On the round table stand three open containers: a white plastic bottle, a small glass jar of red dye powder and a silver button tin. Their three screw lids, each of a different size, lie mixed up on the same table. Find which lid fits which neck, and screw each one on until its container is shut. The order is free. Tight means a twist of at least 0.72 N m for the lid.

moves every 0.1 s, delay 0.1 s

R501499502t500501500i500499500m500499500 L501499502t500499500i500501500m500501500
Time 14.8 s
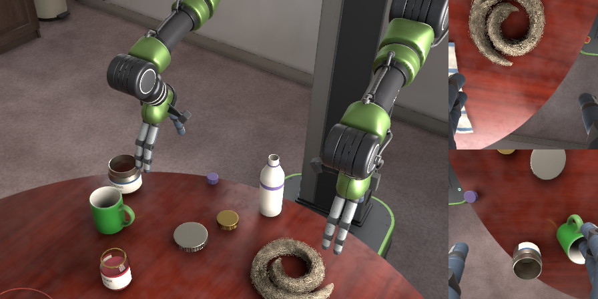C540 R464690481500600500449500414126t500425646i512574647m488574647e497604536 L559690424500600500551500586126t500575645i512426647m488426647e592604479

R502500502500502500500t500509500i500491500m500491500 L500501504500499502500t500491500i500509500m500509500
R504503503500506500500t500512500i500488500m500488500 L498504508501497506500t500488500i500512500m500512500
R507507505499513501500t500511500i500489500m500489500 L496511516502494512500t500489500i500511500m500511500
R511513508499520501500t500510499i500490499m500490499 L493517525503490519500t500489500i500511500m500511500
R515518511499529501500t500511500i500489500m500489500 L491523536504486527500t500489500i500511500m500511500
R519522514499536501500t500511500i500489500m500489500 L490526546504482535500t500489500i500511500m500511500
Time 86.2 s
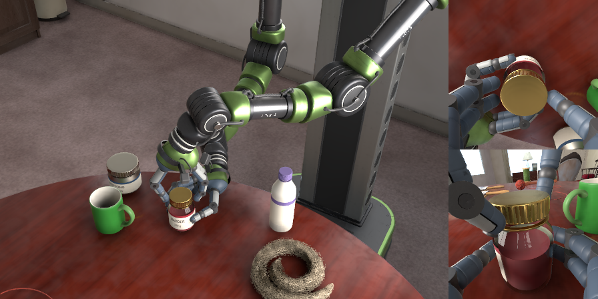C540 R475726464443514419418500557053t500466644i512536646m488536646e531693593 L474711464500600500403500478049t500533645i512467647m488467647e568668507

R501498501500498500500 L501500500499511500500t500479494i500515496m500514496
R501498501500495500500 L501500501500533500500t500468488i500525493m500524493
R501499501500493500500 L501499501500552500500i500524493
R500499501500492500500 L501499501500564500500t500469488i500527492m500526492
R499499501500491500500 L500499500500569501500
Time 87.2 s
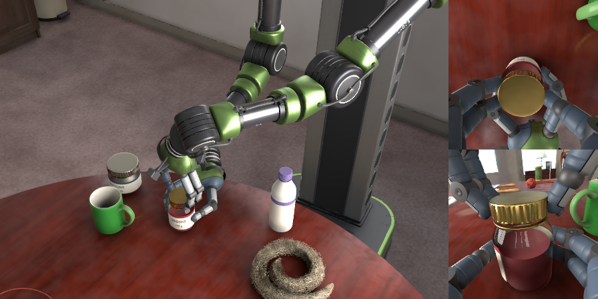C540 R475726464454514412411500546053t500466644i512536646m488536646e530693591 L474712464501600499433502574043t500529644i512469646m488470646e560653497

L502498502501526501500
hold
L501498502t500472490m500522494
hold
Lt500473491m500520495
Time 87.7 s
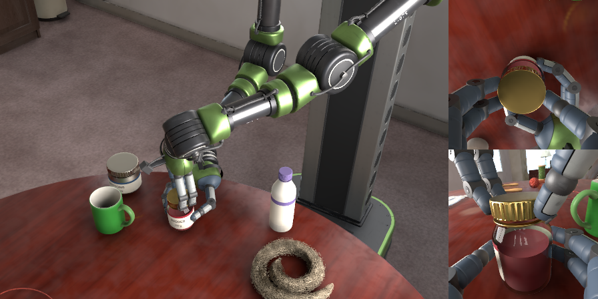C540 R474726465457514411410501544053t500465645i512535646m488535645e529693591 L474712464501600500460500592041t500528644i512468647m488473645e554643493

Lt500474491m500519495
Lt500476491i500526492m500518495
L500498502500501501500t500488497i500513497m500509498
L500498502500499501500t500501500i500500501m500501500
L501498502500496501500t500502500i500499500m500499500
Rt500531491i500473493m500474494 L501498502500494501500t500503500i500498500m500498500
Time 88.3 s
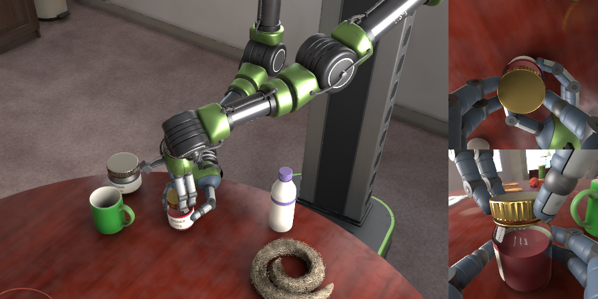C540 R474726465457515411410501544053t500465645i512535646m488535645e529693591 L474712464501600500460500592043t500529644i512466647m488472646e554643493

R504500501t500515497i500487497m500487498 L501499502500493501500t500503500i500497499m500497500
Rt500499500i500500501m500499500 L500498501500493500500t500509500i500492499m500491500
R503499501t500498500i500502500m500501500 L501497501500494500500t500510501i500492500m500489500
Rt500498500i500503500m500502500 L501497501i500496500m500489500
Rt500497500i500504500m500503500 L502495501500497500500t500505501m500495500
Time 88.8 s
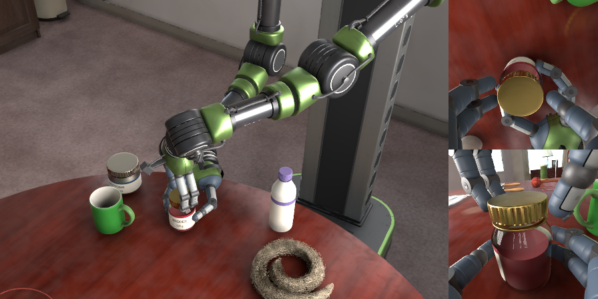C540 R475726465458514410409500542057t500462645i512537646m488536646e529693591 L474712465500600500452500588060t500538644i512459646m488463646e556646494

Rt500491500i500508500m500509500 L502491501i500501500m500499501
R501499501500501500500t500487500i500511500m500512500 L504484501
R502499502t500490500 L507476502m500501500
R504499505t500495500m500505500 L512467503m500501500
R506498509i500502500 L519460505
